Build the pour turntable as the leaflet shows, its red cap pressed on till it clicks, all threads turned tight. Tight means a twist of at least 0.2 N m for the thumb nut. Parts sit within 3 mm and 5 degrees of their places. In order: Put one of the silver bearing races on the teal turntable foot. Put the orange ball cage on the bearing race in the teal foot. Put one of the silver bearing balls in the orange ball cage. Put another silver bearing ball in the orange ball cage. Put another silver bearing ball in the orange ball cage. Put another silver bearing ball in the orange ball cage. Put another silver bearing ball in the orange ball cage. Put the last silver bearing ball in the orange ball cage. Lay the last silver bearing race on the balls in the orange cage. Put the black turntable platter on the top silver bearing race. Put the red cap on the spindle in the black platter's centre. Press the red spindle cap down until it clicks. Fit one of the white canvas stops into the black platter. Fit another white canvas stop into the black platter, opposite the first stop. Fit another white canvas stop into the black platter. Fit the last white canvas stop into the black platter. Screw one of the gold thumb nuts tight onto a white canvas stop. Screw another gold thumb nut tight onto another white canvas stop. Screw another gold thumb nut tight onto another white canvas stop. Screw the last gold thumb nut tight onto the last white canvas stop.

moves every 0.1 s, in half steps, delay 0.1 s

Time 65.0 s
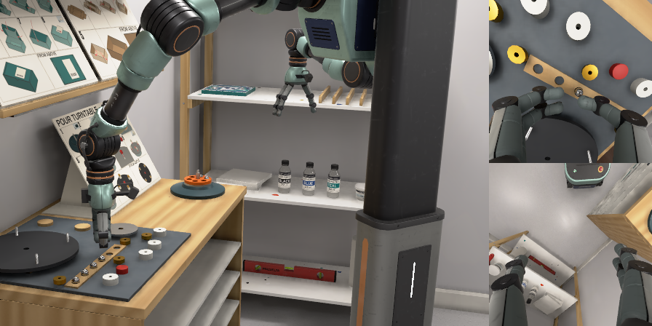C514 R547588798500600500414500449126t500425646i512574647m488574647e591548734 L426635596501600499526499403017t500518630i512483630m488483631e469512579

L502510489
hold
hold
hold
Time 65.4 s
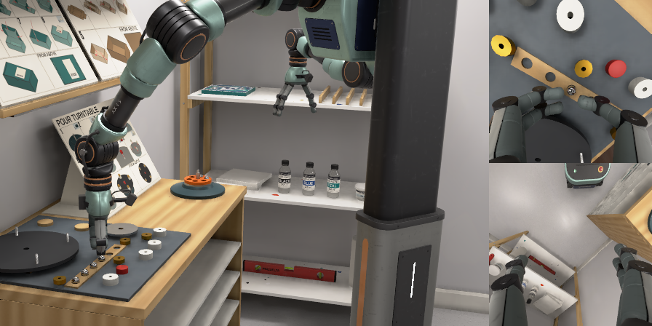C514 R548588798500600500414500449126t500425646i512574647m488574647e591548734 L426637594500600500527500404017t500518630i512483630m488483631e471514578

L503498499
L504504498
L506516494
L509524493
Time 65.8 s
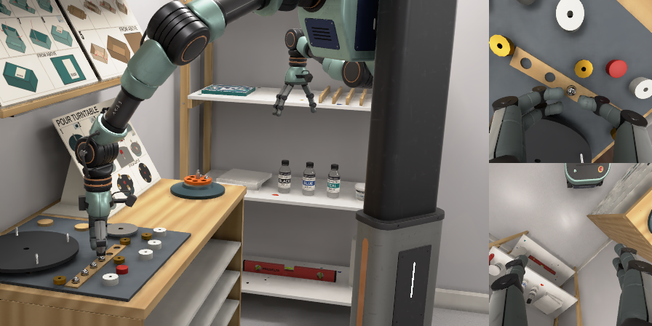C514 R548588798500600500414500449126t500425646i512574647m488574647e591548734 L426638594500600500527500404017t500518630i512483630m488483631e472517578

L505526496
L503518499
L502508501
L503500499
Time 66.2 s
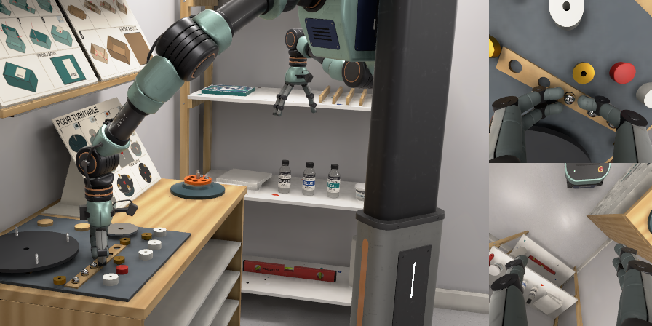C514 R548588798500600500414500449126t500425646i512574647m488574647e591548734 L426642594500600500527500404017t500518629i512484630m488483630e475523579

hold
hold
Lt500495500i500504500m500505500
hold
Li500504500
